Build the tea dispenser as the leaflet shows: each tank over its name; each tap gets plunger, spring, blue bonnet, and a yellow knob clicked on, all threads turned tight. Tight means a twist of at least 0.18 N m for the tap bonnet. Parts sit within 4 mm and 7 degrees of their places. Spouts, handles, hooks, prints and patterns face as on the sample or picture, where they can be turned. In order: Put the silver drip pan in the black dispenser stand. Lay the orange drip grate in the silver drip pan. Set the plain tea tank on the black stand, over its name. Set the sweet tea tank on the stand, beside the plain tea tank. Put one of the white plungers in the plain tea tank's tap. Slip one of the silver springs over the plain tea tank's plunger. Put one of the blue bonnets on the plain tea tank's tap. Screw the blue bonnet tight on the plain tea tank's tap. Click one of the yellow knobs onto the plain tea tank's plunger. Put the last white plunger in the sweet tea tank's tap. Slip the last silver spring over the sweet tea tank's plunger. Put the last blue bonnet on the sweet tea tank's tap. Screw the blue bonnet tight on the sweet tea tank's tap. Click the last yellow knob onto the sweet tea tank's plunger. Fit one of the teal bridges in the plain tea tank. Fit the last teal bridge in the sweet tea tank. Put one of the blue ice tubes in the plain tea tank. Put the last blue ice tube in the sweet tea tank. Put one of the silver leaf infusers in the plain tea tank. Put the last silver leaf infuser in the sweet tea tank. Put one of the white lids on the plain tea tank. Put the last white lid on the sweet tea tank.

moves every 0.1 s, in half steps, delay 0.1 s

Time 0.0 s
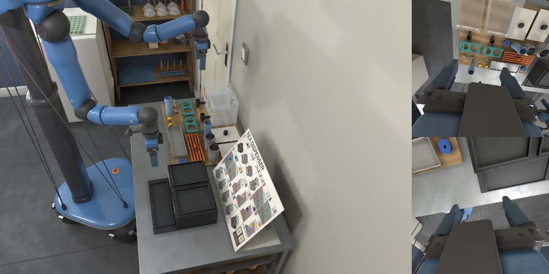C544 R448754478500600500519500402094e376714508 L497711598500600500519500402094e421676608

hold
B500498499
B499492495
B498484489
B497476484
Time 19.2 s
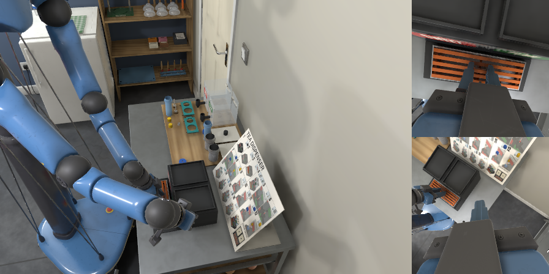C544 R491719383531582548584500445000e405681396 L458787445540591509521500402029e392698497

L499504498
hold
hold
L500500500500500500513
hold
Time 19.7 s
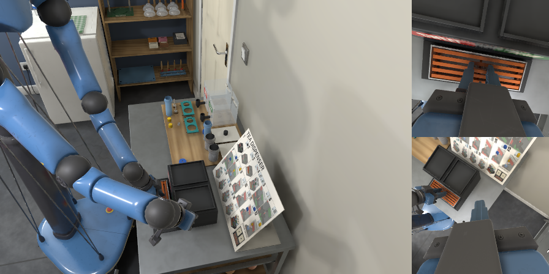C544 R491719384531582548584500445000e405681396 L458787445541591509521500402029e392697497

hold
hold
hold
hold
L499496503
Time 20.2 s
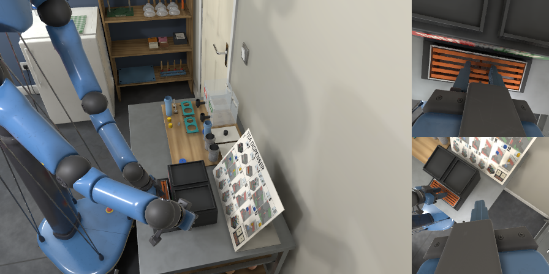C544 R491719383531582548584500445000e405681396 L458787445541591509521500402042e392697497

L497476513
L497452524
L498432541
L502420557500500500482
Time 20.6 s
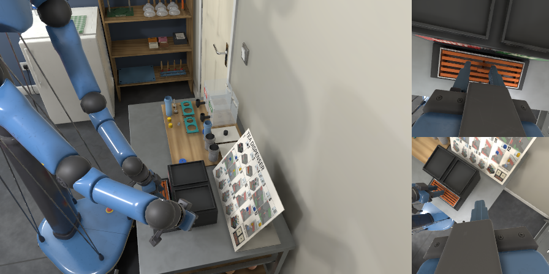C544 R491719383531582548584500445000e405681396 L458778450541591509521500402042e387704506

L511424571
L522434579501500497500
L532448585
L539458590503500496500
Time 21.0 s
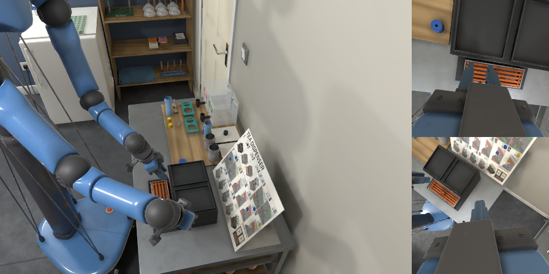C544 R491719384531582548584500445000e405681396 L462763467541591508521499402024e382709518

L542462591
L544464590
L545466589501498497500
L545468589
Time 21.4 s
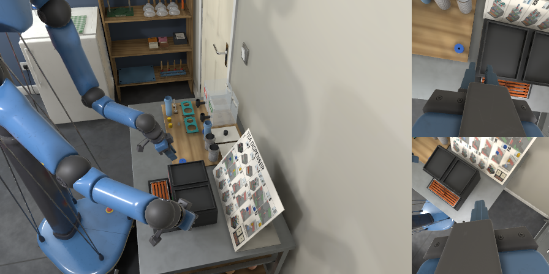C544 R491719383531582548584500445000e405681396 L472755487543590509521500402024e381711526

L547468588503500496500
L549468587
L551470586501500497500
L552470586
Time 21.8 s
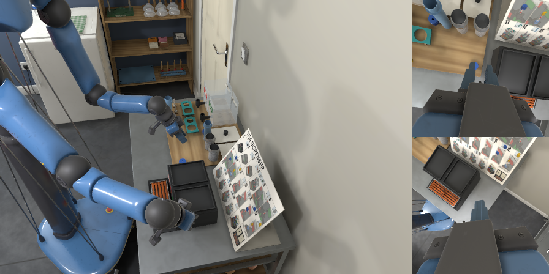C544 R491719383531582548584500445000e405681396 L483748506544589509521500402024e384711530

L552470586501500497500
L551470586
L551470586501498497500
L551470586503498496500
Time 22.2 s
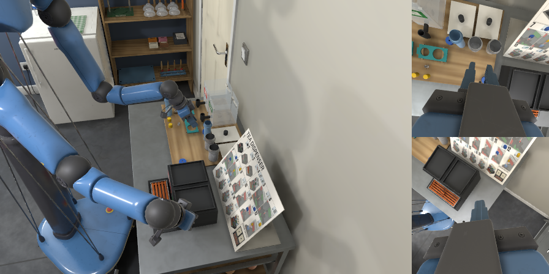C544 R491719383531582548584500445000e405681396 L495742526546588509521500402024e391709534

L552468586503500496500
L552468586501500497500
L552468584501500497500
L552468584500500496500
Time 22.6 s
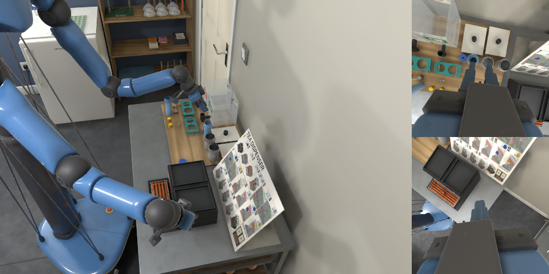C544 R491719383531582548584500445000e405681396 L507735544548587510521500402024e401705539

L552466586500500496500
L551466586503500496500
L550466585503500496500
L549468578500500496500
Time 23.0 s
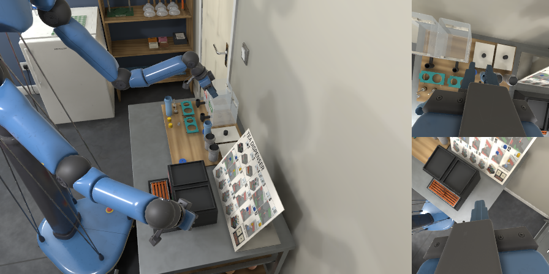C544 R491719384531582548584500445000e405681396 L518728564550586511521500402024e412698547

L539472563
L525480545501500497500
L514490522
L503496505
